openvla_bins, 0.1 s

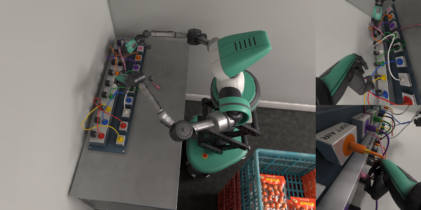R -264 -381 1786, -87 8 49, -21 83 -52, 1, tips 16 36 106, 18 59 108, 7 45 63, -10 43 56, -22 42 51. L -203 -90 1416, -37 62 69, 41 78 -47, 11, tips 17 -29 106, 18 -65 108, 6 -44 74, -10 -40 66, -21 -39 59. Base. Camera 1412, -2 -52 -86

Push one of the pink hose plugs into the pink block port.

128 129 129 124 128 127 0 128 128 128 128 128 128 128 128 128 128 128 128 128 128 128 128 128 128 128 128 128 30 128 128 128 128 128 128 128 128 128 128 128 128 128 128 128 128 128 128
